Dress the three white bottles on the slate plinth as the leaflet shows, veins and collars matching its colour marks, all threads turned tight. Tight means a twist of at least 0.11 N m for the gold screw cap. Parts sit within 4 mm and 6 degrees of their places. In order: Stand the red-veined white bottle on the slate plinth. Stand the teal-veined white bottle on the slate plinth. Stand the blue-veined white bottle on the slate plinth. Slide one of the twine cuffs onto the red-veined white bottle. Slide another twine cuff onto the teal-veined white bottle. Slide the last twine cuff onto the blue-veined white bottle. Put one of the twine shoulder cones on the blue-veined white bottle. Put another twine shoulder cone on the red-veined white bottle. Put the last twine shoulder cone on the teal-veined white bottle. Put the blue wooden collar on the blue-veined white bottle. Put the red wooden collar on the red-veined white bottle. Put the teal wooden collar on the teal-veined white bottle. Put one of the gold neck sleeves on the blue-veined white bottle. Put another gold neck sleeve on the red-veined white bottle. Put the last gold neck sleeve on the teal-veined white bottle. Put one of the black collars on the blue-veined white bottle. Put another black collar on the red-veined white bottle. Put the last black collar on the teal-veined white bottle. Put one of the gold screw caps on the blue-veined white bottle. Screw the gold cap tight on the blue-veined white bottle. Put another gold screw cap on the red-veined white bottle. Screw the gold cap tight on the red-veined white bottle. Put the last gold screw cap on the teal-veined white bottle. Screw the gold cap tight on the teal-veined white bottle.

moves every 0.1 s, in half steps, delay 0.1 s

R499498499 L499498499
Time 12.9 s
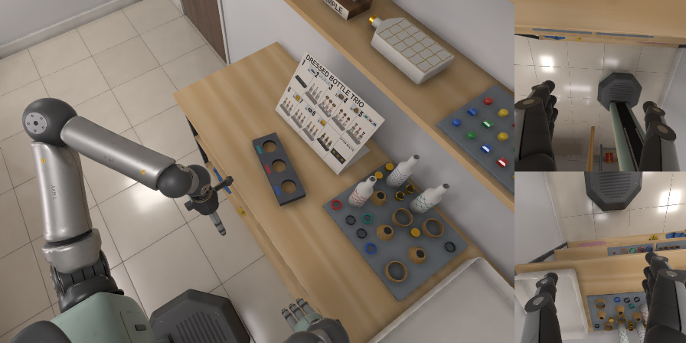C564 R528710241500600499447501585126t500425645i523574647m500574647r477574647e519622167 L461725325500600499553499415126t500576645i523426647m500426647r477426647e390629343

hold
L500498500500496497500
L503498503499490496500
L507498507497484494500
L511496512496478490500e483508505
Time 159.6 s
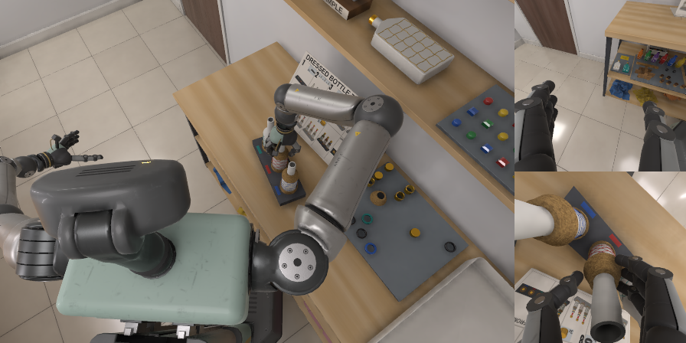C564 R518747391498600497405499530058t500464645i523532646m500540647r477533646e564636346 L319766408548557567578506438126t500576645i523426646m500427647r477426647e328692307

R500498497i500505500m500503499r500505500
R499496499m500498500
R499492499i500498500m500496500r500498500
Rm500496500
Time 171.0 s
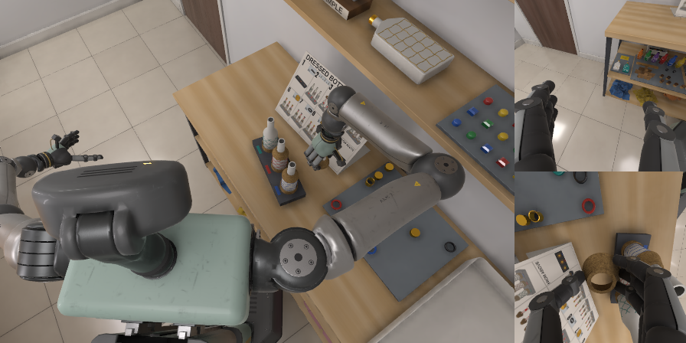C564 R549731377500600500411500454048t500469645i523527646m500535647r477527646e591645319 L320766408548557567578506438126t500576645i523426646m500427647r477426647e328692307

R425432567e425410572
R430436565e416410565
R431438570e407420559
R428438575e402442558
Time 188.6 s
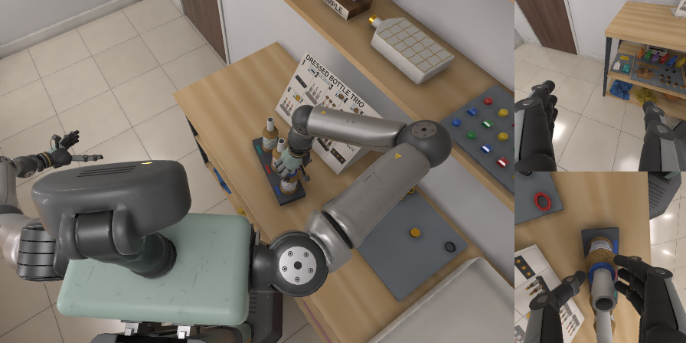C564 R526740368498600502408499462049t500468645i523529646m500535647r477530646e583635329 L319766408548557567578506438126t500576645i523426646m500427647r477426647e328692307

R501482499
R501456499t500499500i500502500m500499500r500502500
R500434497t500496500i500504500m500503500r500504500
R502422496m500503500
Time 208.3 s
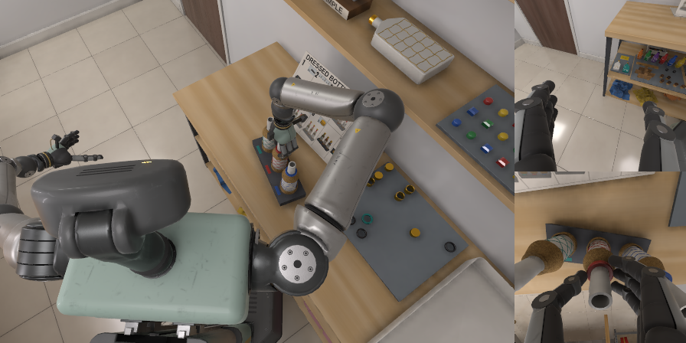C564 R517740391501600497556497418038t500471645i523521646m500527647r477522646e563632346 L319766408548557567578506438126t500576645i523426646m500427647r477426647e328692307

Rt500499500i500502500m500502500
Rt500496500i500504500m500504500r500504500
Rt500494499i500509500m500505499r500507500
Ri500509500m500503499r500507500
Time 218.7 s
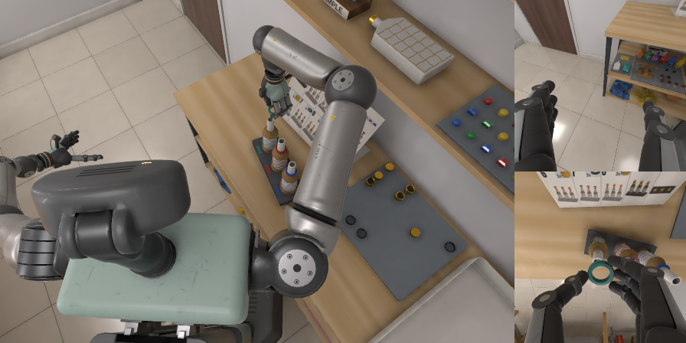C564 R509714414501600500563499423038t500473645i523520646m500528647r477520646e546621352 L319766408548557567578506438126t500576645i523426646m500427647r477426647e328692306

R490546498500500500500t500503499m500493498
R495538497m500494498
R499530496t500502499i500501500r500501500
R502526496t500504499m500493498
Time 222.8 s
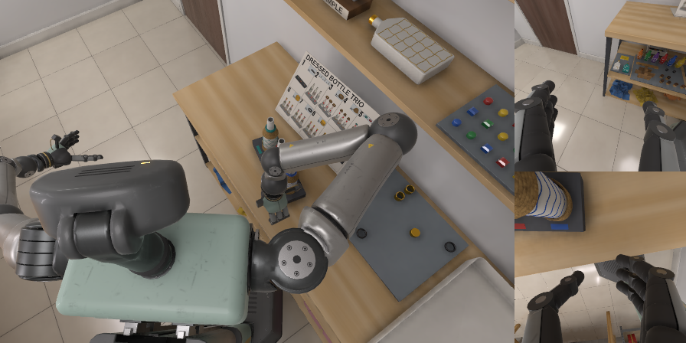C564 R511753336500600500544500410048t500466645i523532646m500532647r477532646e577646337 L319766408548557567578506438126t500576645i523426646m500427647r477426647e328692307

R620534508500506500500e581524374
R616526519501506499500
R617520532501506499500e544508402
R618516539501504499500
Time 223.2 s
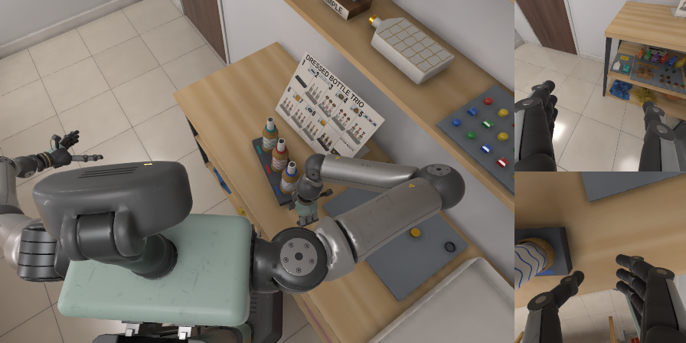C564 R537761337500600500539500408048t500466645i523532646m500532647r477532646e596652310 L320766408548557567578506438126t500576645i523426646m500427647r477426647e328692307

R617512543500504500500
R616508549500506500500
R613506552501506499500
R613502555501506499500
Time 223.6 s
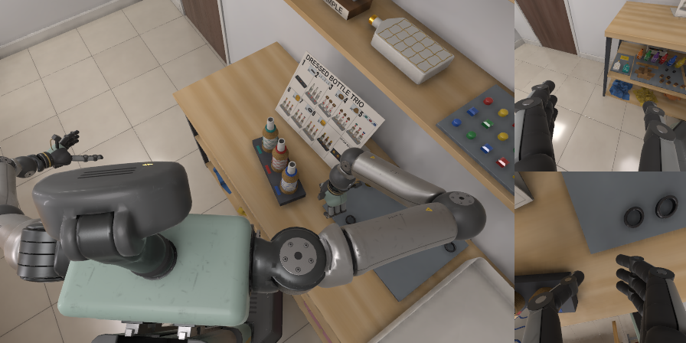C564 R562764347499600499536499407048t500466645i523532646m500532647r477532646e601653297 L320766408548557567578506438126t500576645i523426646m500427647r477426647e328692307

R613500557501504499500
R610500560501504499500e492494534
R610500563500506497500
R605498564500506497500
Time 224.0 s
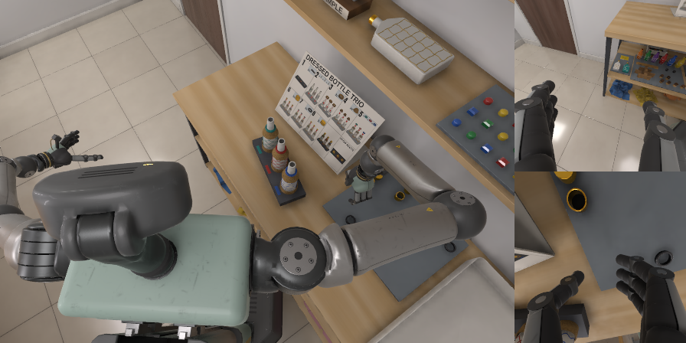C564 R587764360499600499532500405048t500466645i523532646m500532647r477532646e600652299 L320766408548557567578506438126t500576645i523426646m500427647r477426647e328692307

R589502555501506499500
R574504547501508499500
R548514527
R522524513500504497500
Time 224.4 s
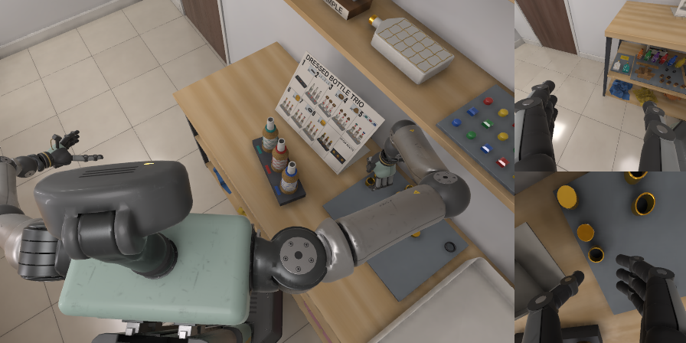C564 R606765373499600499527500404048t500466645i523532646m500532647r477532646e596654310 L320766408548557567578506438126t500576645i523426646m500427647r477426647e328692307

R506522500
hold
hold
hold
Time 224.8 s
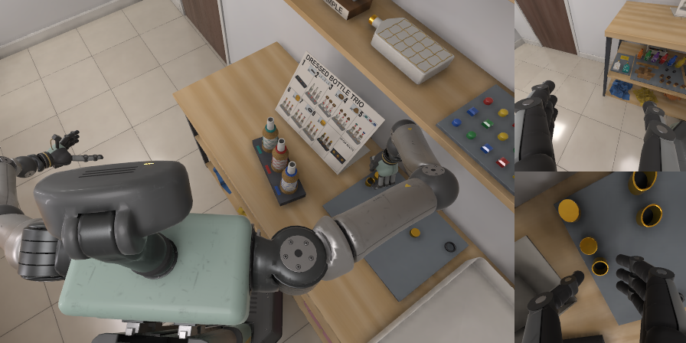C564 R609769375500600499525499403048t500466645i523532646m500532647r477532646e594656314 L320766408548557567578506438126t500576645i523426646m500427647r477426647e328692306

hold
hold
R499498499
R496498498
hold
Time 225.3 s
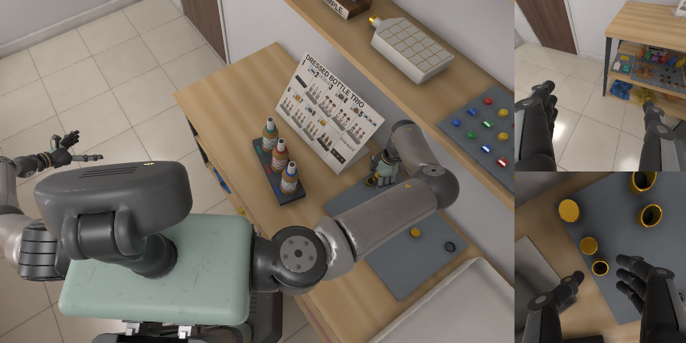C564 R609769375500600499525499403048t500466645i523532646m500532647r477532646e594656314 L320766408548557567578506438126t500576645i523426646m500427647r477426647e328692307

hold
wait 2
R501500499e497516494
Re499526493
Re499528493
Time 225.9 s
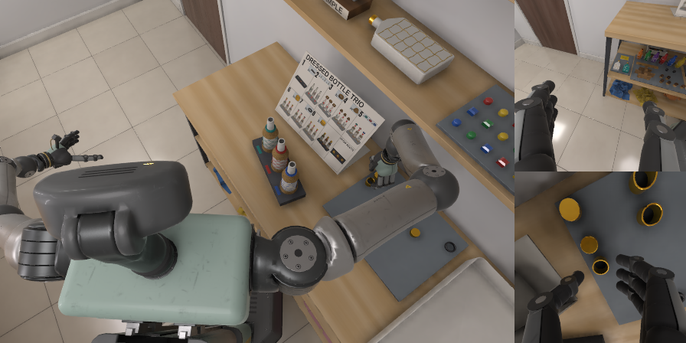C564 R608769375500600500525500403048t500466645i523532646m500532647r477532646e594657313 L320766408548557567578506438126t500576645i523426646m500427647r477426647e328692307

R501498499e498522491
R501498499501500499500e500522494
R500496500e499524493
Re497524494
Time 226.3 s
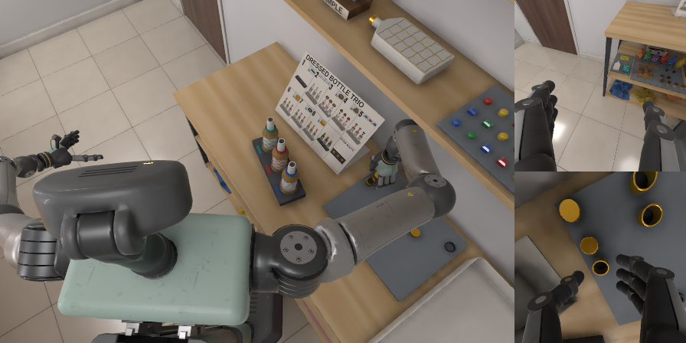C564 R608769375500600500525500403048t500466645i523532646m500532647r477532646e595662311 L320766408548557567578506438126t500576645i523426646m500427647r477426647e328692307

Re497520500
Re496524501
Re495526497
Re494526500
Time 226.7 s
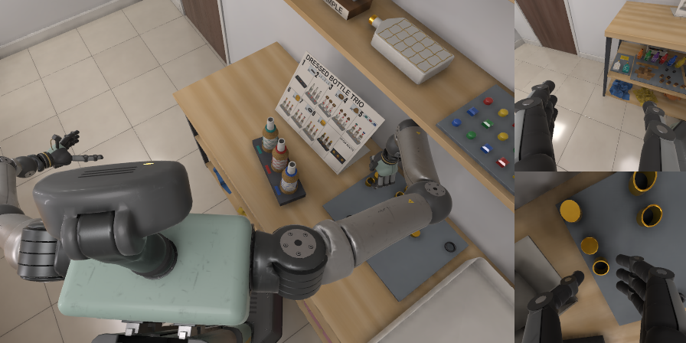C564 R608769375500600500525500403048t500466645i523532646m500532647r477532646e594667309 L320766408548557567578506438126t500576645i523426646m500427647r477426647e328692307

R501498499e494524503
R500498500e493526501
Re492528500
Re491526502
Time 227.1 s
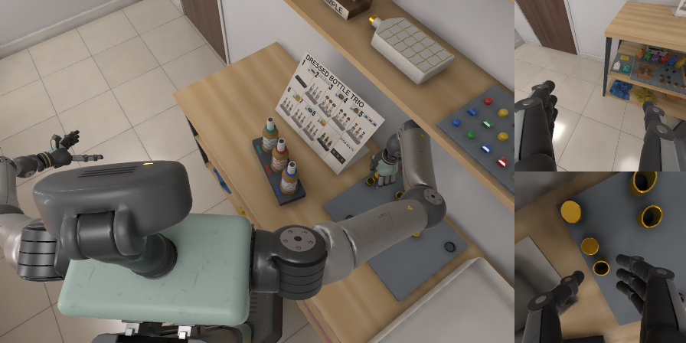C564 R608769375500600500525500403048t500466645i523532646m500532647r477532646e594672308 L320766408548557567578506438126t500576645i523426646m500427647r477426647e328692307

hold
hold
hold
R492516497
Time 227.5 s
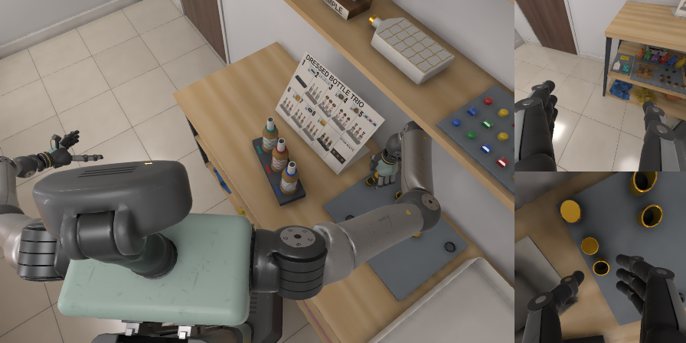C564 R608769375500600500525500403048t500466645i523532646m500532647r477532646e593675307 L320766408548557567578506438126t500576645i523426646m500427647r477426647e328692307

R485536492
R489542494
R497538497t500502500i500499500m500498500r500499500
R500532497t500505500i500495500m500495500r500495500
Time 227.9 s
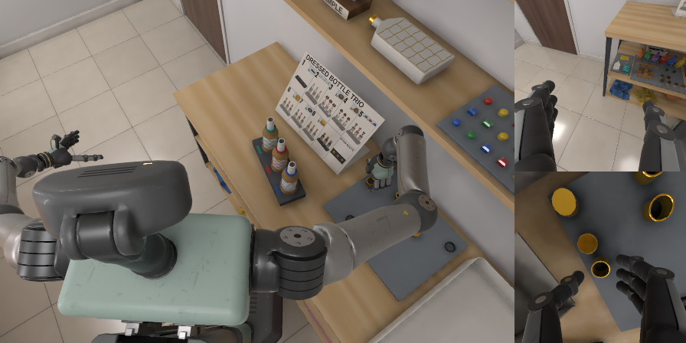C564 R606776374500600500525500403048t500466645i523532646m500532647r477532646e592678307 L320766408548557567578506438126t500576645i523426646m500427647r477426647e328692307

R500522497t500509500i500492500m500492500r500492500
Rt500511500i500489500m500489500r500489500
Rt500503499i500499500m500499500r500499500
R500498497t500506498i500497499m500497499r500497499
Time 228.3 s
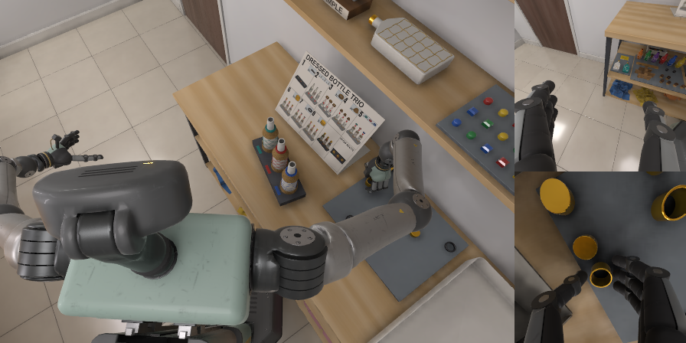C564 R606781374499600500525500403034t500473645i523525646m500525647r477525646e590680308 L320766408548557567578506438126t500576645i523426646m500427647r477426647e328692307

Rt500501500i500499500m500499500r500499500
Rt500500501i500500501m500499500r500500501
Rt500502500i500499500m500498500r500499500
Rt500505498i500498499m500497499r500498499
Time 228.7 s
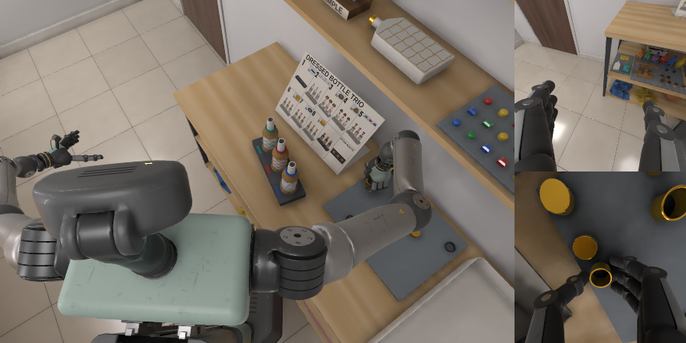C564 R606781374500600500525500403030t500476645i523523646m500524647r477523646e590680308 L320766408548557567578506438126t500576645i523426646m500427647r477426647e328692307

Rt500505498i500498499r500498499
Rt500505499i500497500m500496500r500498500
Ri500498500m500495499
hold
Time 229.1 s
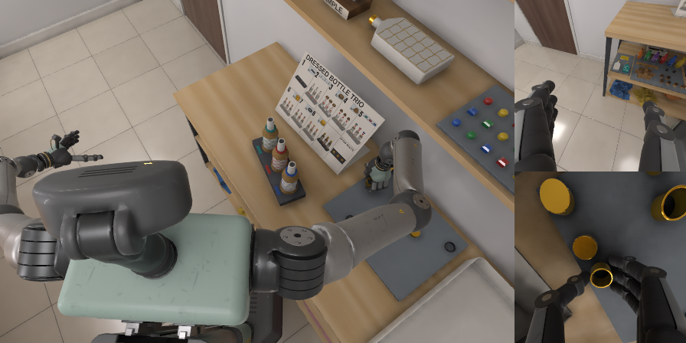C564 R606781374500600500525500403028t500478644i523521646m500524647r477521646e590680308 L320766408548557567578506438126t500576645i523426646m500427647r477426647e328692307

Ri500499500m500494499r500498500
Rt500504499i500499500
R500496497
R499474499i500499500
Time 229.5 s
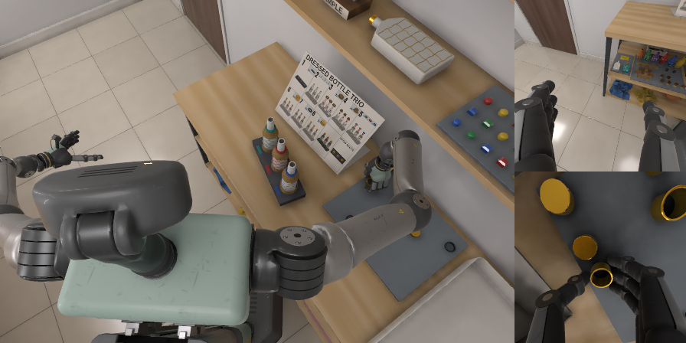C564 R606781374500600500525500403028t500478644i523520646m500524647r477520646e590680308 L320766408548557567578506438126t500576645i523426646m500427647r477426647e328692307

R497452497m500494498
R493442490
R486444478
R464452454
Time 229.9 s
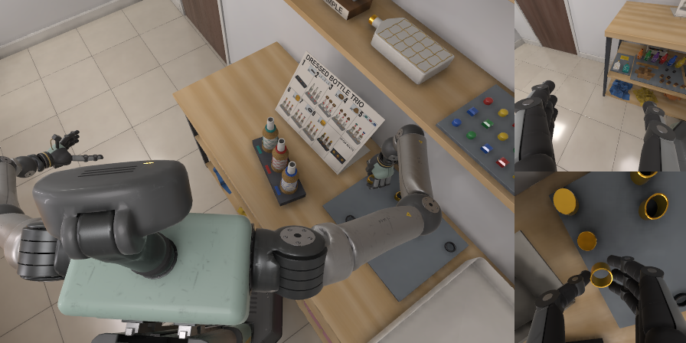C564 R605771373500600500525500403028t500478644i523519646m500524647r477519646e593676305 L320766408548557567578506438126t500576645i523426646m500427647r477426647e328692307

R440458433
R423454429
R414446434
R408438445498500504500
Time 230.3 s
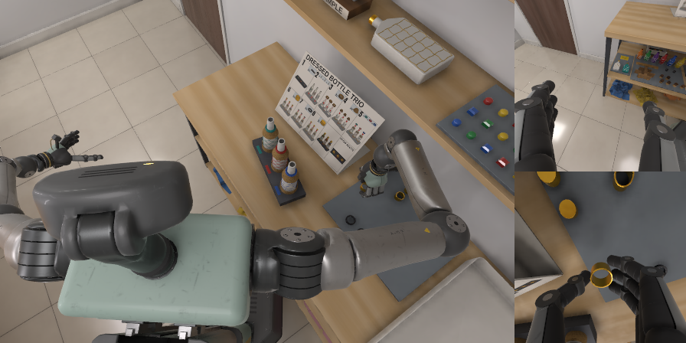C564 R592761360501600500525500403028t500478644i523519646m500524647r477519646e600668292 L320766408548557567578506438126t500576645i523426646m500427647r477426647e328692307

R410436460
R431448476
R452462489e501482513
R461466492e502472514
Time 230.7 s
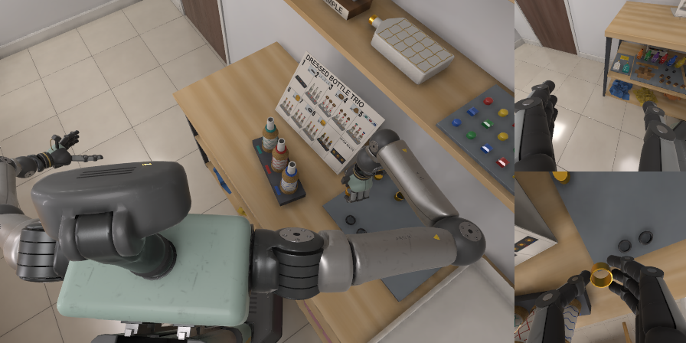C564 R576748352501600500525500403028t500478644i523519646m500524647r477519646e602661286 L319766408548557567578506438126t500576645i523426646m500427647r477426647e328692307

R465466494e502470514
R464468492e501476516
R463468495500500503500e500476518
R466470498e499474520
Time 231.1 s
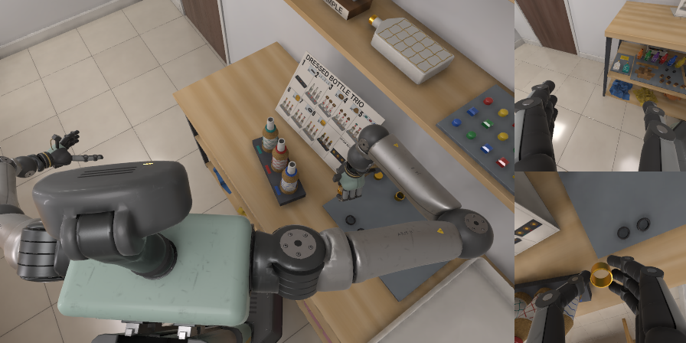C564 R568741351501600500525500403028t500478644i523519646m500524647r477519646e602655289 L320766408548557567578506438126t500576645i523426646m500427647r477426647e328692307

R467470500e496472522 Le504496507
R467470500e497472524 Le503500506
R466466501499500501500e494472524
R457456503e491462532 Le497502497
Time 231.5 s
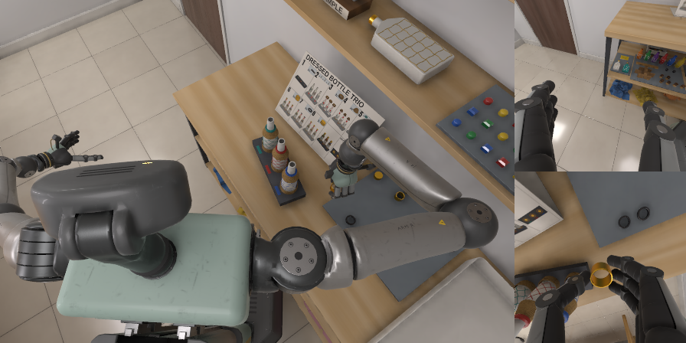C564 R561735351500600500525500403028t500478644i523519646m500524647r477519646e602649292 L320766408548557567578506438126t500576645i523426646m500427647r477426647e329692308

R446444508e488448543
R437432513e482440551
R428426521499500501500e471428561
R421420528e458410567
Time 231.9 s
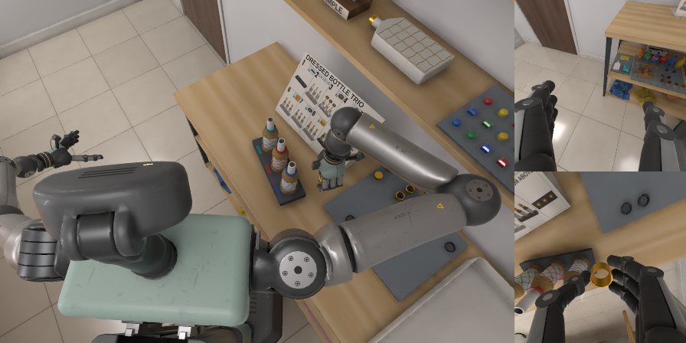C564 R549722353501600499525499403028t500478644i523519646m500524647r477519646e599639301 L320766408548557567578506438126t500576645i523426646m500427647r477426647e328692307

R419418535e444394566
R423428540e441410560
R431444540e443436556
R443470538e449456548
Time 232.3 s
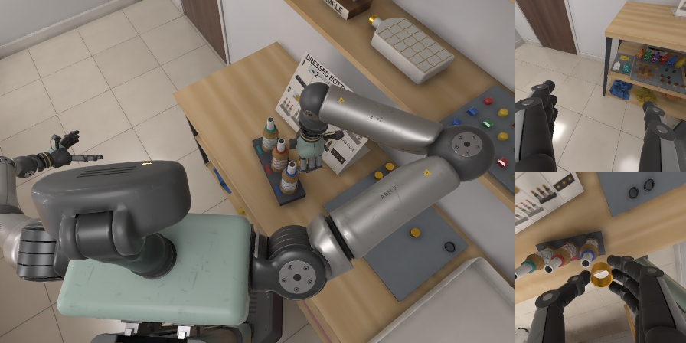C564 R531706361501600499525499403028t500478644i523519646m500524647r477519646e588618315 L319766408548557567578506438126t500576645i523426646m500427647r477426647e328692307

R460502530e458478543
R478530520e475504535
R490540509e489516526
R499536501e496516517
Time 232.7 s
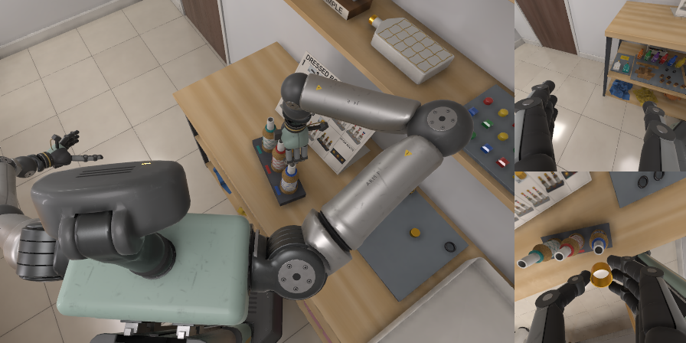C564 R522708367500600498525498403028t500478644i523519646m500524647r477519646e579613324 L319766408548557567578506438126t500576645i523426646m500427647r477426647e328692307

R502520496
hold
hold
hold
